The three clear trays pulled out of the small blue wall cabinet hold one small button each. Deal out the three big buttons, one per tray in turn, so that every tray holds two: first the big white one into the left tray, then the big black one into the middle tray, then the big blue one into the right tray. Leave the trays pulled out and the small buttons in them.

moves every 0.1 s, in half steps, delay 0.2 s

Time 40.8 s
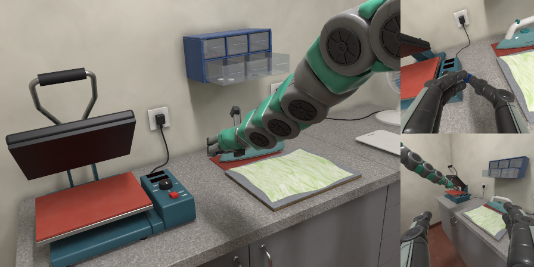C520 R657566442403507524524495597126t500425646i512574647m488574647e707507400 L508586455455550574589531533002t500511645i512493646m488491646e555510359

L565444566508510498500
L566444568504510495500
L567446567504510495500
L568446564504510495500
L566444565503510494500
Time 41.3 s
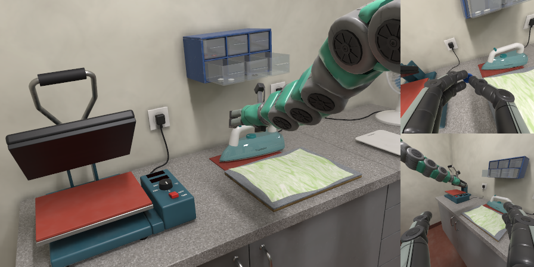C520 R657566442403507524524495597126t500425646i512574647m488574647e707507400 L527571475462539584592528529002t500511645i512493646m488491646e566507366

L567446567503512494500
L567444567503512494500
L567444567503512494500
L567442567503512494500
L567442567503512494500
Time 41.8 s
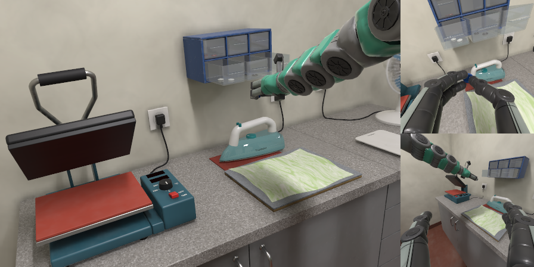C520 R657566442403507524524495597126t500425646i512574647m488574647e707507400 L546556493471538588595522521002t500511645i512493646m488491646e585504378

L567444567503512494500
L565444571503512494500
L562444575504512495500
L556448576504512495500e487516552
L549456576501510495500e465512555
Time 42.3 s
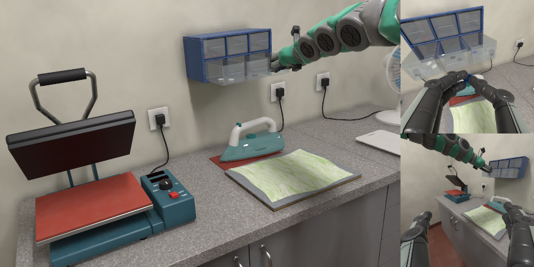C520 R657566442403507524524495597126t500425646i512574647m488574647e707507400 L565541512481538590598517513002t500511645i512493646m488491646e598509391

L532470574501508495500e455518561
L514482571502508496500e449524563
L501492569e448530565
L490502571503504498500e450540569
L476514570e453546570
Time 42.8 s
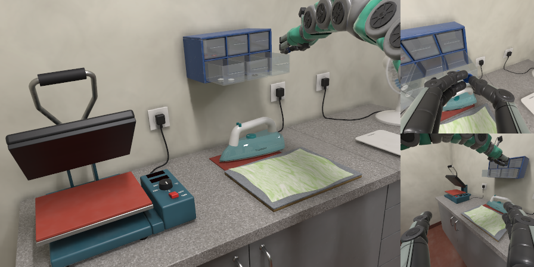C520 R657566442403507525524495597126t500425646i512574647m488574647e707507400 L574532532487539591599514508002t500511645i512493646m488491646e587515408

L469522562e461546564
L472530551e471548554
L480530537e478540538
L486526524e487528521
L491518512e494512510
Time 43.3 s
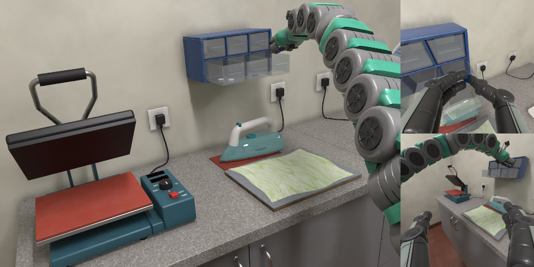C520 R657566442403507524524495597126t500425646i512574647m488574647e707507400 L568536548489538592599513506002t500511645i512493646m488491646e577528424

L496508505
L500502500
hold
hold
L500500500t500496499i500501500m500503499
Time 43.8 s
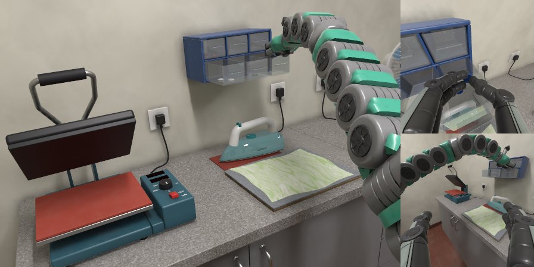C520 R657566442403507524524495597126t500425646i512574647m488574647e707507400 L567539550489538592599513506002t500511645i512493646m488491646e577530425

Lt500500499i500497500m500499499
Lt500504500i500493500m500495500
Lt500505500i500492500m500494500
Lt500505501i500494501
hold
hold
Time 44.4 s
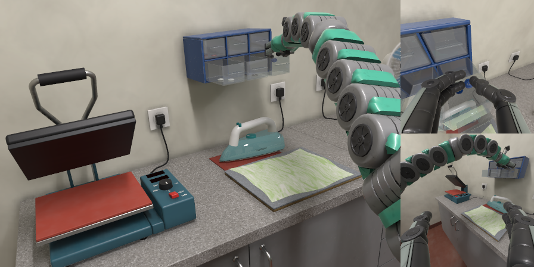C520 R657566442403507524524495597126t500425646i512574647m488574647e707507400 L567539550489538592599513507010t500515645i512487646m488487646e577530425

hold
L503482489
L508466474497500499500
L513462451492502498500
L516468428483502498500t500503500i500497500m500497500
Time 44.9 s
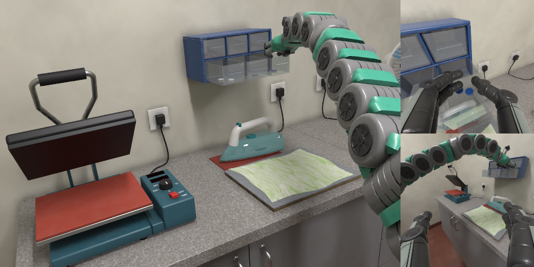C520 R657566442403507524524495597126t500425646i512574647m488574647e707507400 L567538549489538592599513507014t500516646i512485647m488485646e577528424

L515476410473502497500t500508500i500492500m500492500
L517486402467504496500t500513500i500486500m500487500
L516488405468504498500t500514500i500486500m500486500
L515496410468502498500
L513494420478502499500t500505500
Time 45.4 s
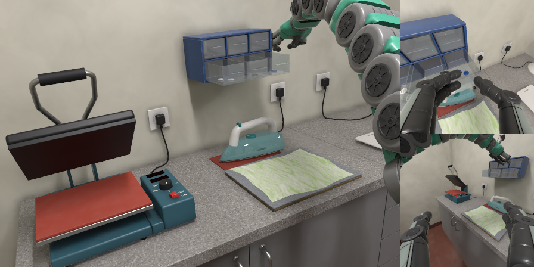C520 R657566442403507524524495597126t500425646i512574647m488574647e707507400 L571530529492552585599512502027t500523646i512479647m488479647e582511409

L512494433
L509496444493500500500
L509496455
L505500476
hold
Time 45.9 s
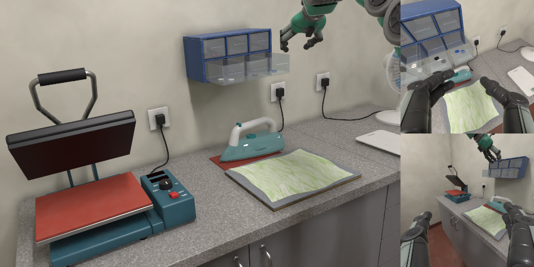C520 R657566442403507524524495597126t500425646i512574647m488574647e707507400 L575529507494564577599511499046t500532646i512469647m488469647e588497391

hold
hold
hold
hold
hold
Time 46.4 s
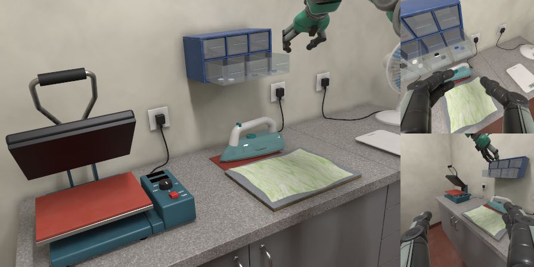C520 R657566442403507524524495597126t500425646i512574647m488574647e707507400 L576529505494565576599511499046t500532646i512469647m488469647e588497391

hold
hold
hold
hold
hold
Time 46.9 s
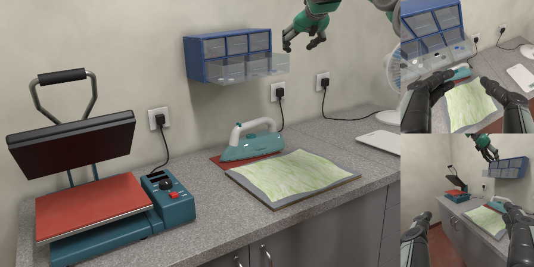C520 R657566442403507524524495597126t500425646i512574647m488574647e707507400 L575529505494565576599511499046t500532646i512469647m488469647e588497391

hold
hold
hold
hold
hold
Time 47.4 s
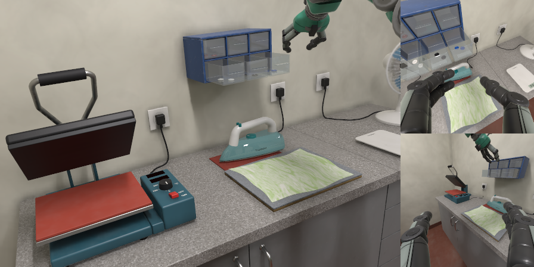C520 R657566442403507524524495597126t500425646i512574647m488574647e707507400 L575529505494565576599511499046t500532646i512469647m488469647e588497390

done
